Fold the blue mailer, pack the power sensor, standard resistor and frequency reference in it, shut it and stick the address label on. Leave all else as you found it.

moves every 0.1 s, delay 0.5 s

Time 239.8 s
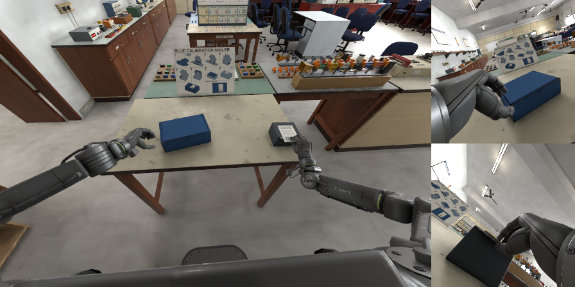C550 R591629359497542591499409542003t513532605i518548605m503547606r490547602l477548592e617582261 L438606339541583539518534408030t513482604i518440605m503439605r489440602l477437592e374572244 E496550

Ri499490496m501493497r501496498
Rt502516493r501495498
hold
Rr501496498
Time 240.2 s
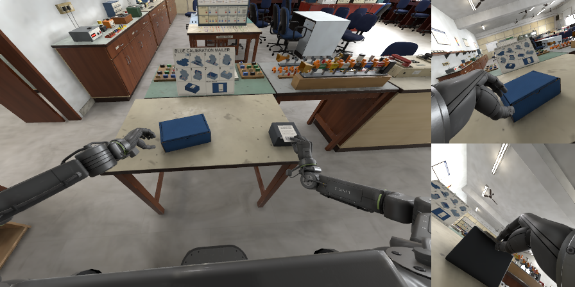C550 R591629359497542591499409542000t513534605i518546606m503547606r489545603l476543592e617582261 L438606339541583539518534408030t513482604i518440605m503439605r489440602l477437592e374572244 E496550

Lt513495500i501490501m500496502r500499500
Lt534478494i502469497m500479503r500490501l499497500
Lt543461481i504451485m500460499r498472500l496486498
Lt532448467i504455480m500447488r497454491l493473491
Lt504447461i503471481m500456483r497453482l492468484
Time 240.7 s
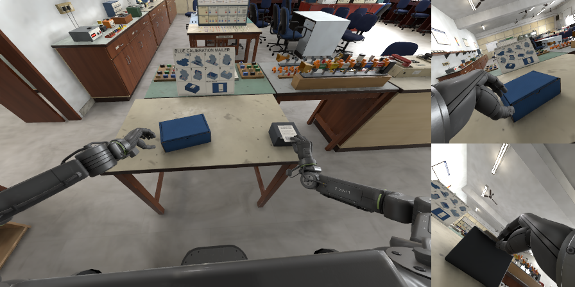C550 R591629359497542591499409542000t513536604i518546605m504546605r489545603l476542592e617582261 L438606339541583539518534408030t513482604i518440605m503439605r489440602l477437592e374572244 E496550

Lt491464472i501485488r498469483l494473483
Li501492493m501490492
Li500496496m501493493r499493493l498493493
R500500498 L500501500500501501500t496498500m500494494r500495495l499498497
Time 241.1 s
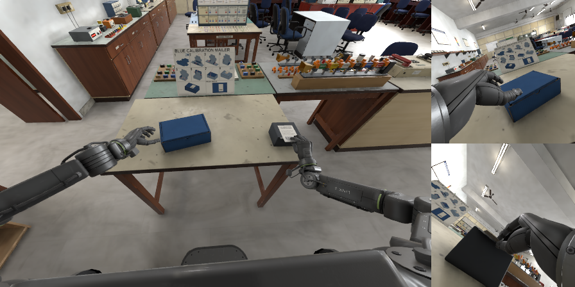C550 R591629359497542591499409542000t513536604i518546605m504546605r490545602l476542592e617582261 L438606339541583539518534408038t551458596i520403599m503412608r488422604l474430591e374572244 E496550

R500496494 L497507506501509504500
R500490489 L494515513503518509500i500501500m500498498r500498498
R500480484 L491520519504524512500i500501500
R500471480 L490520521505525512500i500498497
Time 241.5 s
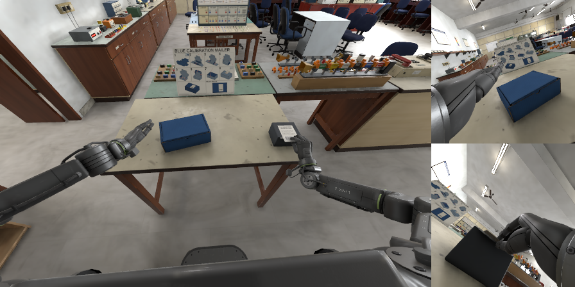C550 R591629359497542591499409542000t513536604i518546605m504546605r490545602l476542592e617582261 L438606339541583539518534408023t549414562i523380582m504377591r486383587l467398573e374572244 E496550

R500468484 L490515520505522510500
R500471490t501514494i499490495r500501500 L491512519504518509500
R500474493 L492511517504515508500
R499472495 L492511518503515509500
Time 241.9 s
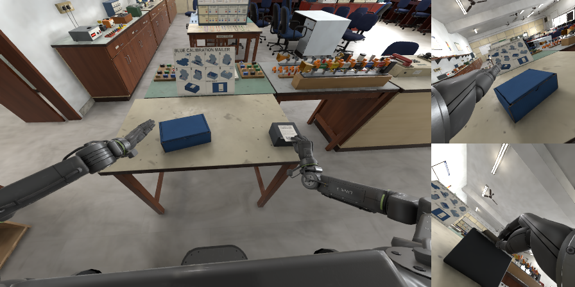C550 R591627357497542591499409542000t513537604i518546605m504545605r490544602l476542592e618580259 L436610341540585534504536407023t547413563i522382585m504371586r485379582l466397571e374572244 E496550

R496467496 L491511520504516510500
R491463498 L492511523504519510500
R476470503500498500500 L492513526504522510500
R459482508500497500500e495506514 L492514530505525511500
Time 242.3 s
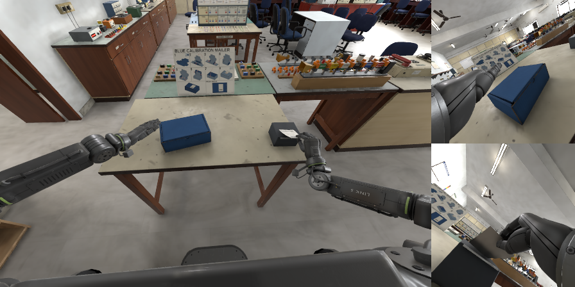C550 R591617353497542591499409542000t513537604i517546605m504545605r490542601l476542592e623573255 L434616349538588528475539411023t546413563i522382585m504371586r485379582l466397571e375568253 E496550

R445493512500496500500e490519522 L492514534505526512500
R438498513501496500500 L493514536505526513500
R436500513501495500500 L495509527504519510500
R436501512501495500500 L498505513
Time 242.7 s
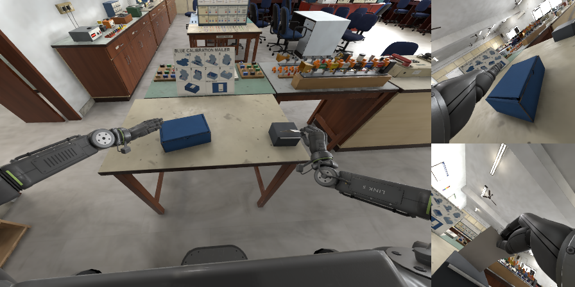C550 R589606352497542590499409542000t513537604i517546605m504545605r490543601l476542592e625566252 L430620356533591525454538420024t546413563i522382585m504371586r485379582l466397571e378568260 E496550

R436500512500495500500
R435499512500496500500e470529534
R434500512500496500500e467527535
R435501513500496500500e463526535
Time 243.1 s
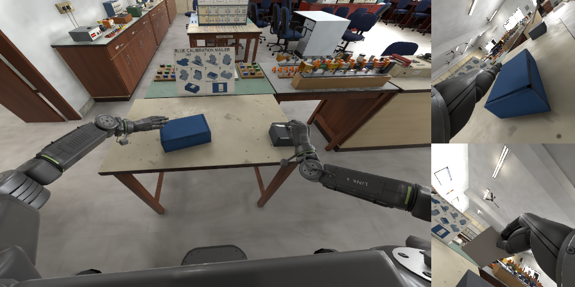C550 R571603356494543590497409542000t513537604i517546605m504545605r490543601l476542592e622571258 L428625368527594520427534440024t546413563i522382585m504371586r485379582l466397571e389577273 E496550

R435501513500495500500e461524533
R436501513500495500500e458522532
R436500513500495500500e455519530
R436500512500496500500e452517529
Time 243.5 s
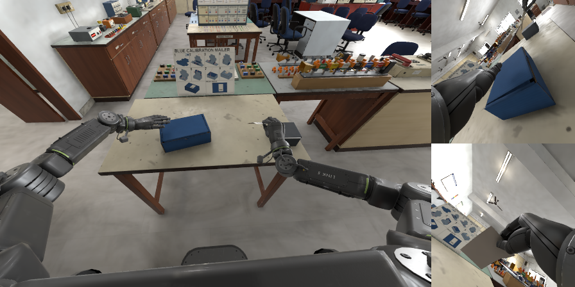C550 R548604361489542590495409542000t513537604i517546605m504545605r490543601l476542592e614582268 L427626370525595520423532445024t546413563i522382585m504371586r485379582l466397571e393578278 E496550

R436500512500496500500t501513495e450514527
R436501513500496500500e448512525 L500499499
R436501513500496500500e446509523
R436501513500496500500e445506521
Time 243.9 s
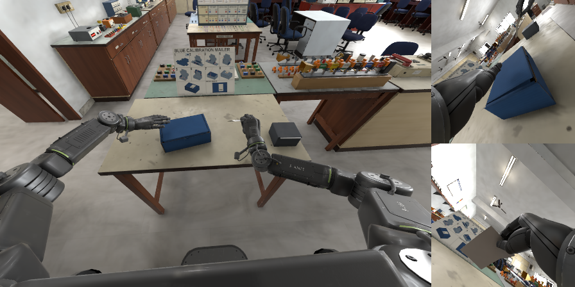C550 R526604366484542589493409542000t513537604i517546605m504545605r490543601l476542592e601590280 L427626370525595520423532445024t546413563i522382585m504371586r485379582l466397571e393577278 E496550

R436501512500495500500e443503518
R437500513500495500500e442500516
R439501512500496500500e441498512
R442503512500496500500e441496509
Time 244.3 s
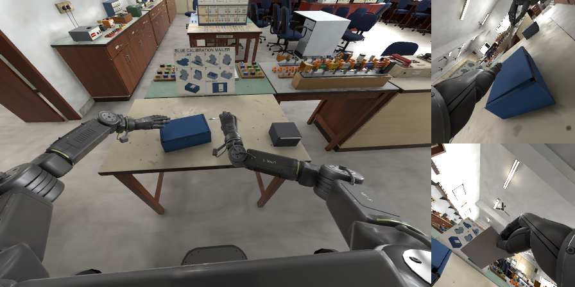C550 R503605371480542589491409541000t513537604i517546605m504545605r490543601l476542592e584596289 L427626370525595520423532445024t546413563i522382585m504371586r485379582l466397571e394578278 E496550

R455509508e451497504
R471516504499498500500
R488521497
R500523491
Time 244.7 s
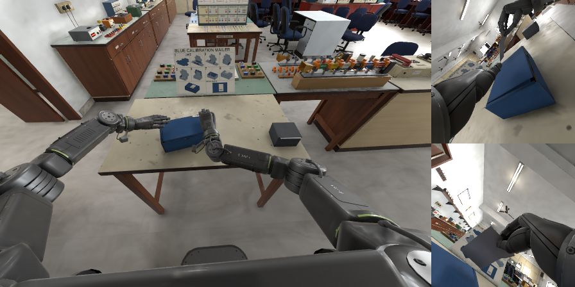C550 R481605376476542587489409540000t513537604i517546605m504545605r490543601l476542592e565597296 L427626370525595520423532445024t546413563i522382585m504371586r485379582l466397571e394577277 E496550

R505523488
R506523487
R505522488
R504521490
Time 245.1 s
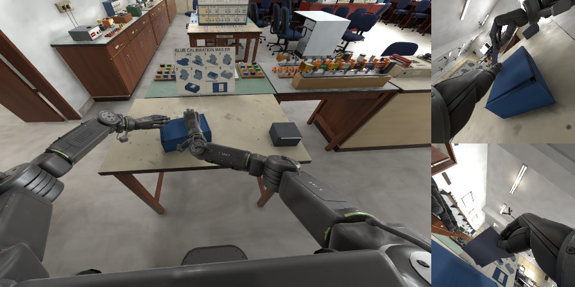C550 R466609379473542587487409540000t513537604i517546605m504545605r490543601l476542592e548596298 L428626370525595520423532445024t546413563i522382585m504371586r485379582l466397571e394577277 E496550

R503515493
hold
hold
hold
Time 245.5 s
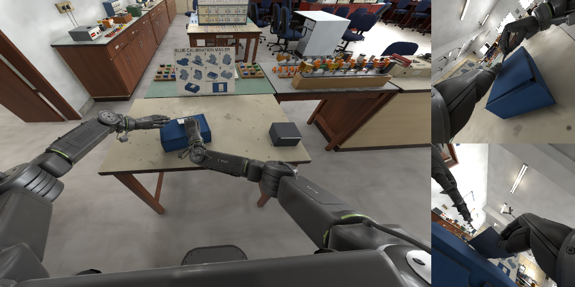C550 R466617375473543586487410541000t513537604i517546605m504545605r490543601l476542592e547600295 L428626370525595520423532445024t546413563i522382585m504371586r485379582l466397571e394577277 E496550

hold
hold
hold
R502499499
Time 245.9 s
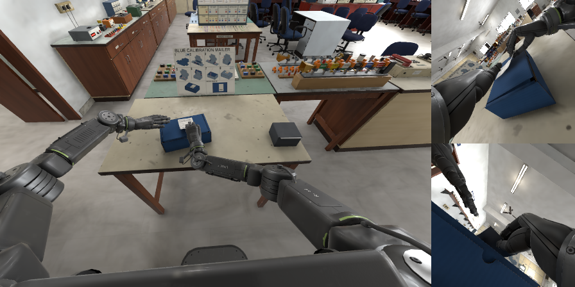C550 R467622373473543586487410541000t513537604i517546605m504545605r490543601l476542592e546602293 L428626370525595520423532445024t546413563i522382585m504371586r485379582l466397571e394577278 E496550

hold
R502499499
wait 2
R503499498 L519503507
R505499498 L537508516e524504521
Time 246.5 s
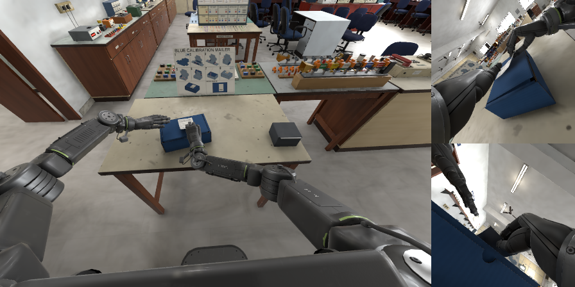C550 R467622373473543586487410541000t513537604i517546605m504545605r490543601l476542592e547602293 L428626370525595520423532445024t546413563i522382585m504371586r485379582l466397571e394577278 E496550

R506500497 L551512523501501500500e536506529
R506500498 L551514523
R504500498 L537518516501500500500
R502499498 L520523507
L507524501
L502521499
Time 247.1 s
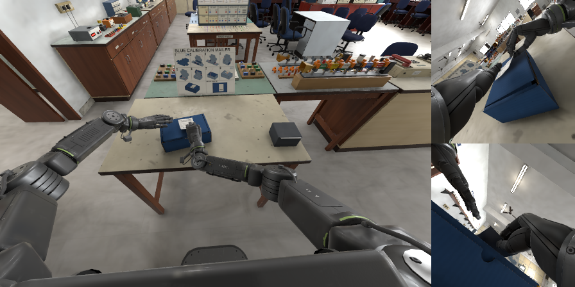C550 R467622373473543586487410541000t513537604i517546605m504545605r490543601l476542592e548602293 L431627371526595520423532445024t546413563i522382585m504371586r485379582l466397571e397578280 E496550

L502513499
Ri500492497r500498499 L501508498i500502502m500499499
Rr499500500 Li500499499
Lt500501501
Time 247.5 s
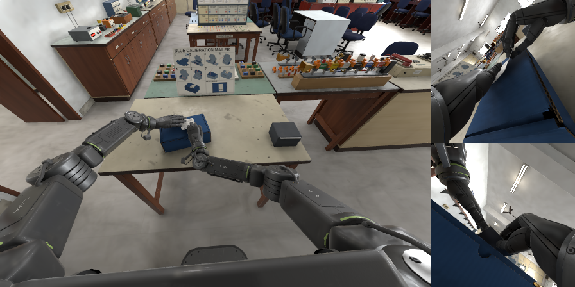C550 R468622372473543586487410541000t513537604i517546605m504545605r490543601l476542592e548602293 L445634378526594520423533445024t546413563i522382585m504371586r485379582l466397571e408581287 E496550

Li501500498r500501501
Lt500501502i500502501m499502501
Rt501507498i500496499m500497499 L501502499t499501502r500501502
Rt499500500i500499500m500499500 Li500503502
